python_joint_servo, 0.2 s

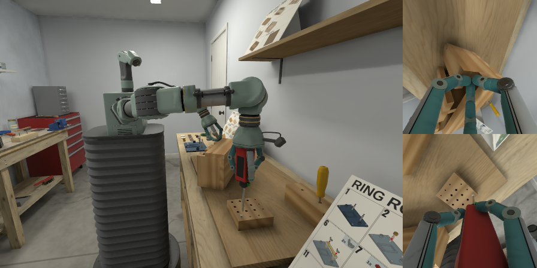R joints 117 70 -116 64 -119 115 -59, 456 -618 210, 0 2 -100, -98 -22 0, 32, tips 0 -16 143, 28 5 143, -22 16 145. L joints 92 10 -89 107 -143 90 96, 507 -108 184, 42 -32 -85, 87 43 26, 4, tips 0 13 143, 8 -2 141, -8 -3 144. Torso joints 405. Base. Camera 221 -1138 462, 18 96 -22, 98 -18 -1
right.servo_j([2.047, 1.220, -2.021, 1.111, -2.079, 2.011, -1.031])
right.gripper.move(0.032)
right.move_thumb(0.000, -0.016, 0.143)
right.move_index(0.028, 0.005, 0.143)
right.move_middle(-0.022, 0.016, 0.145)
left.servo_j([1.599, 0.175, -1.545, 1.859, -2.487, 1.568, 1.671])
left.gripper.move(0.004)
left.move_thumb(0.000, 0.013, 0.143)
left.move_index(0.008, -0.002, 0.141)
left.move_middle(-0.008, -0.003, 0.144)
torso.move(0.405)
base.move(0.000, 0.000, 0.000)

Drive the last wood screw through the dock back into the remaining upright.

right.servo_j([2.045, 1.227, -2.019, 1.129, -2.081, 2.008, -1.018])
right.gripper.move(0.017)
right.move_thumb(0.000, 0.017, 0.117)
right.move_index(-0.015, -0.008, 0.112)
right.move_middle(0.023, -0.013, 0.101)
left.servo_j([1.598, 0.175, -1.546, 1.860, -2.488, 1.569, 1.672])
left.gripper.move(0.000)
left.move_thumb(0.000, -0.004, 0.134)
left.move_index(-0.008, 0.006, 0.129)
left.move_middle(0.012, 0.008, 0.127)
